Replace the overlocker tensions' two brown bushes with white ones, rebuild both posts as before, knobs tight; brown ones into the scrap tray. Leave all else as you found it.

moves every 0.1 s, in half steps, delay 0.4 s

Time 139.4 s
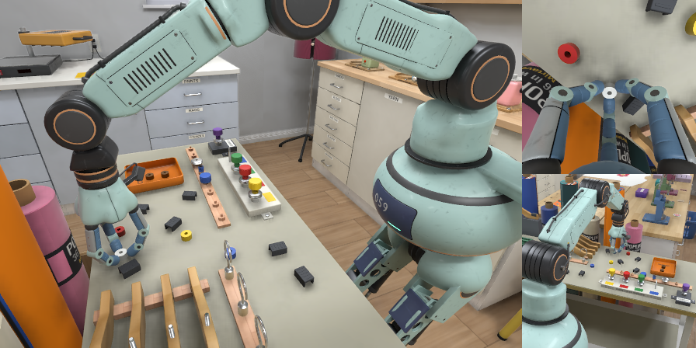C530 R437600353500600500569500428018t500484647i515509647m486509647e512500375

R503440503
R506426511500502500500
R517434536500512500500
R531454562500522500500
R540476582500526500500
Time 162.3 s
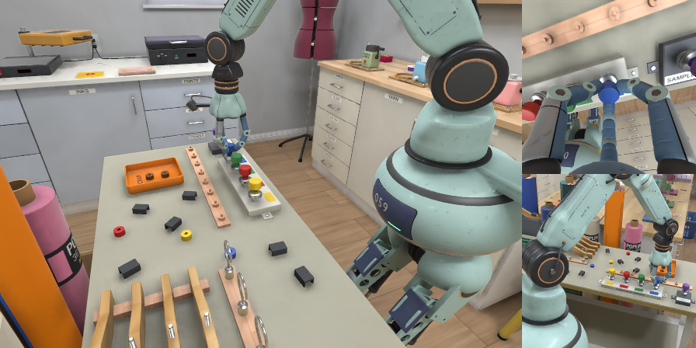C530 R480587439500600501552500586021t500482646i517510646m484509646e535461415

R500500500500604500500t500499500i501501500m499500500
R500500500500564500500t500497500i502502500m497501500
Rt500495500i504502500m496502500
Ri503502500
R500500500500500500500i502501500m497501500
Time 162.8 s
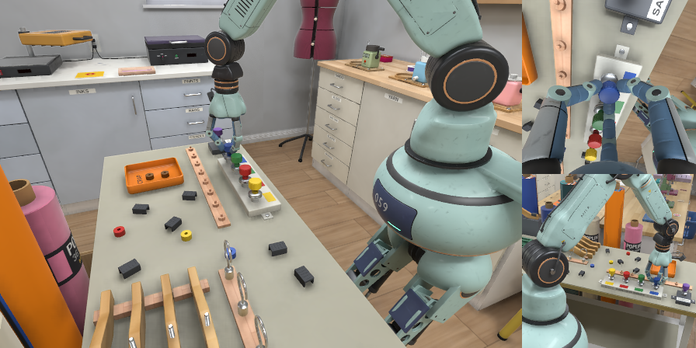C530 R480587439500600500600500499023t500481646i517510646m484510646e535461415

R500500500500494500500m498501500
R500500500500456500500t500499500
R500500500500414500500i501500500
R500500500500396500500
R500500500502396501500
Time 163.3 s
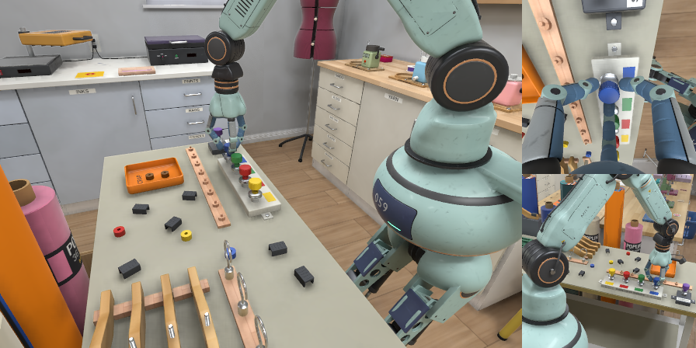C530 R480587439500600500598500480032t500476647i521512646m480512647e535461415

R500500500502394501500
R500498500500394500500
R500498500500394500500
R500500500500394500500
R500500500500394500500
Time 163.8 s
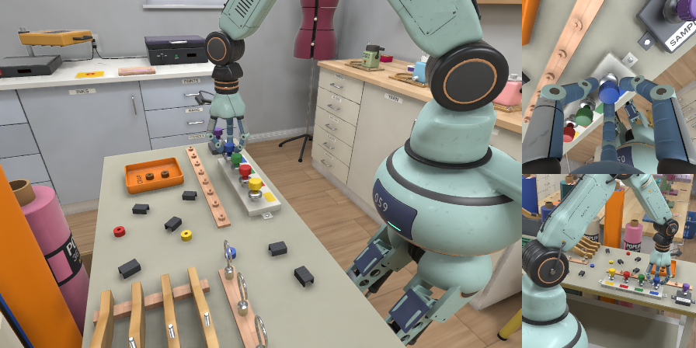C530 R480587439500600501581500559034t500475647i522512646m479512647e535461415

R500500500500392500500
R500500500500392500500
R500500500500394500500
R500500500502394501500
R500500500502394501500
